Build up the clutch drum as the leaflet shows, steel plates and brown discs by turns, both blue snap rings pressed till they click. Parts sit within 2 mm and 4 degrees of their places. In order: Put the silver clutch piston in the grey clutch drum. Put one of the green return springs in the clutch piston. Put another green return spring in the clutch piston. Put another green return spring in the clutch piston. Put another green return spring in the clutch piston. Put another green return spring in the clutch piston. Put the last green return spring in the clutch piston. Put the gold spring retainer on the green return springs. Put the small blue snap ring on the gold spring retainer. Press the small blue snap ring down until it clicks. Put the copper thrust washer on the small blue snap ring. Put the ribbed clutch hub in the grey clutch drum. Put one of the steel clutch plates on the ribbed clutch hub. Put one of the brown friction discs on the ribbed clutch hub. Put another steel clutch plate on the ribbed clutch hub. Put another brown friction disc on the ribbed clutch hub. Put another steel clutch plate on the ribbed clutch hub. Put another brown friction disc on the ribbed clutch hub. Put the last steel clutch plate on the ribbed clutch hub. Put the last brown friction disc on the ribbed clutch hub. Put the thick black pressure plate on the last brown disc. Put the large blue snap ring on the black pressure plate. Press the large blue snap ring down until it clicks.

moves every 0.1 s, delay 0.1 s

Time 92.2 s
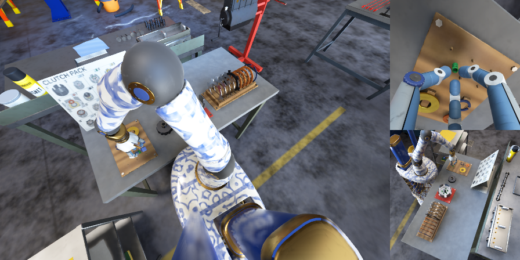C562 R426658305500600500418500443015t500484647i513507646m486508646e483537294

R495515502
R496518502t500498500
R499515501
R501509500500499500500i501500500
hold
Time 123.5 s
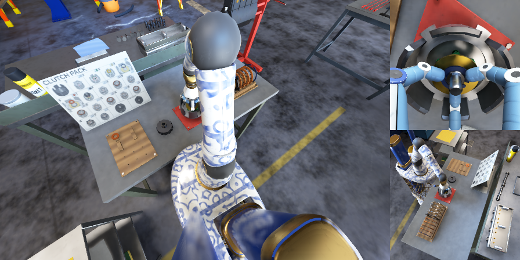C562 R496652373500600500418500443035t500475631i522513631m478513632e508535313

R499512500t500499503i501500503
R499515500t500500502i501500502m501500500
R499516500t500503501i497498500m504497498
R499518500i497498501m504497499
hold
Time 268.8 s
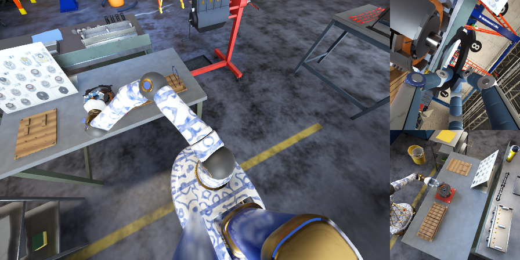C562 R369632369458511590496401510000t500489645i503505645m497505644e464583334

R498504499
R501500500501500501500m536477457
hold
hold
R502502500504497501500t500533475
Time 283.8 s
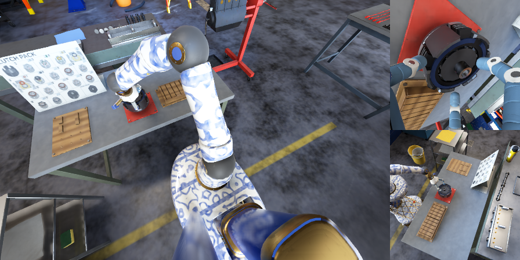C562 R413641375478586545462450578090t500437642i542524647m459524647e496546326

R498502506483500492500t500511505
R498503506483500492500t500517506
R498505506483500492500
R498506505483500492500m499501500
R498505505484499492500
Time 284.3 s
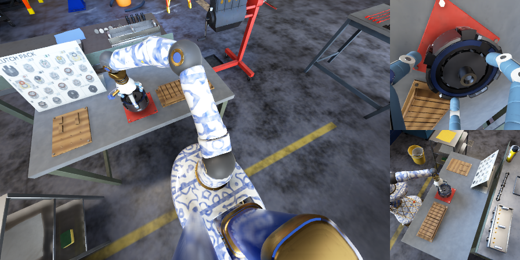C563 R413643377492599515457483589106t500437647i552530647m448530647e492561339

R500503502490500495500
hold
R501498499
R499497502
R498496504
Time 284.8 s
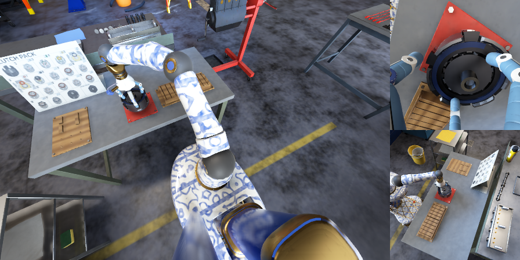C562 R412645378500600500456500590106t500439647i552530647m447531647e486570343

R498497505
R497498507
R496498508
R497498507
R497498507
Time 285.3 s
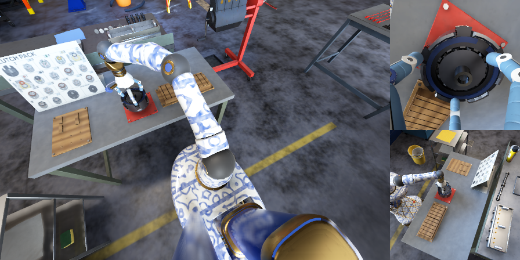C562 R411643380500600500456500590106t500439647i552530647m447531647e484572343

R497497507
R497497506
R498499505
R498500504
hold
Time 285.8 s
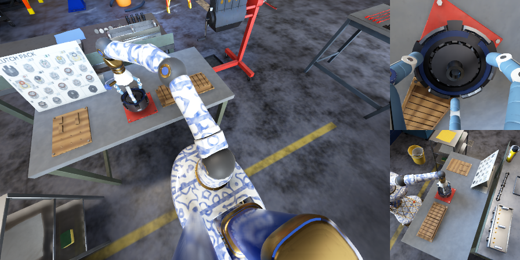C562 R409642384500600500456500590106t500439647i552530647m447531647e481575343

hold
hold
R501503499500499500500
R501507498
R501509498
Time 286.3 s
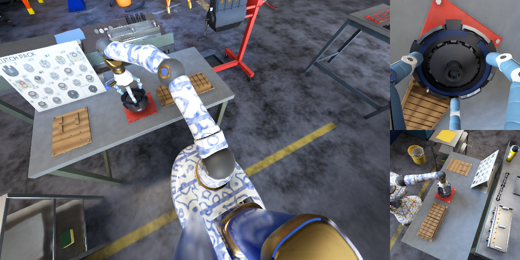C562 R409643384500600500455500589106t500439647i552530647m447531647e481575343

R501508499
R501507500
R501506500
R500509500
R500511500
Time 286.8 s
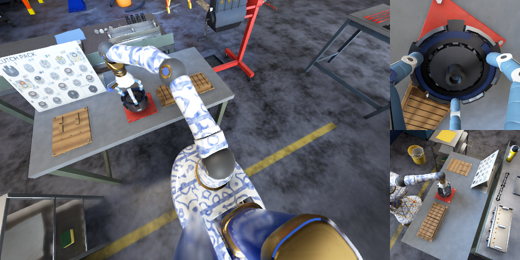C562 R409646384500600501455499589106t500439647i553530647m448531647e481576344

R500514500m499499500
R500516501i501500500m499498500
R500518501499500499500
R500520501
Rm499497501
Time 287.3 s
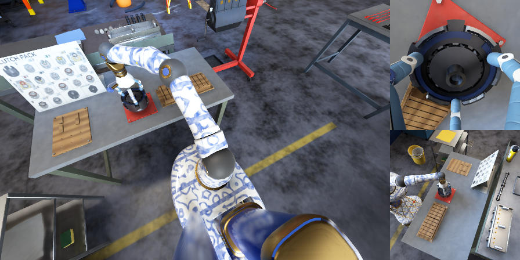C562 R409646384499600501455499589107t500439646i553531646m448532645e480576345

Ri500499501m499497502
Rm499496502
Ri500499502
R499518501
R500512501m498495502
R500505501i500499502
R500498500m498495502
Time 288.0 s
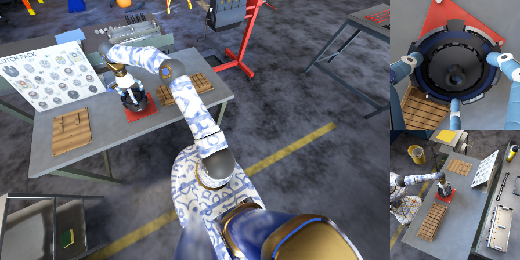C562 R409646384499600501455499589106t500439646i553530647m448531646e481576345

R500492500
R500492500
R500495499t500506500i494497500m508498500
Rt500516500i481490499m520492499
Rt500500499i502502499m499504499
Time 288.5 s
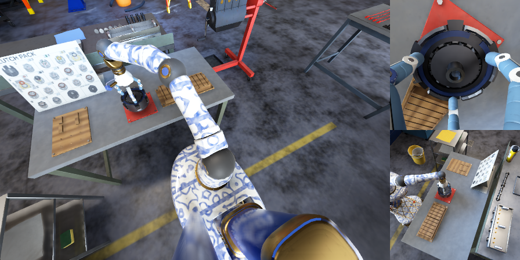C562 R409643384500600500455500589099t500442647i550528648m450526648e481575343

R501498500t500492500i508505499m492507499
R504485496t500483500i517510499m483511499
R510471490t500483500i515509499m485510499
R521466479t500486500i516509499m485509499
R531468468t500489500i513507499m488507499e538455487
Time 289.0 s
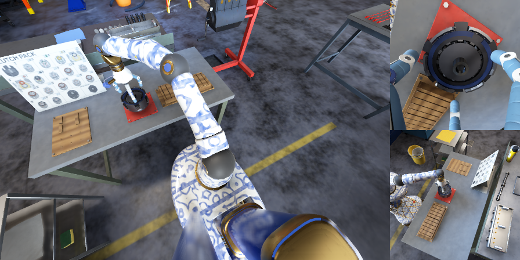C562 R412635381500600500455500589125t500429647i561535647m439535647e484571343

R537473462t500491500m492504500e543452481
R538478460e541458477
R533484466499499499500
R525488474
R514493486499500499500
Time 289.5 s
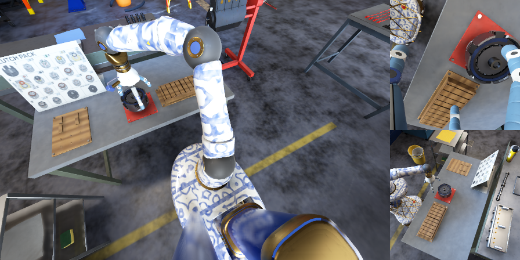C562 R430623363500600501455499589142t500418647i571541646m428541647e504549332

hold
hold
hold
hold
hold
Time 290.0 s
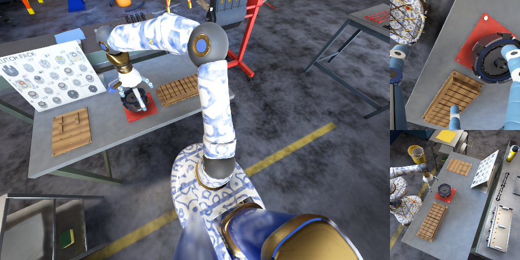C562 R432622360500600500455500589142t500418647i571541646m429541647e507546330

hold
hold
hold
hold
hold
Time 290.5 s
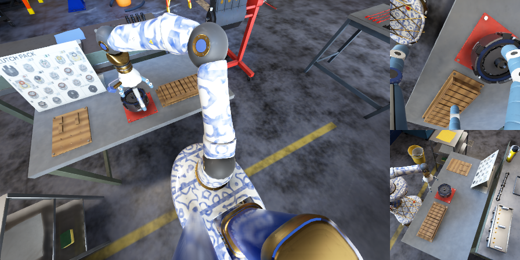C562 R432622361500600500455500589142t500418647i571541646m429541647e507546330

done
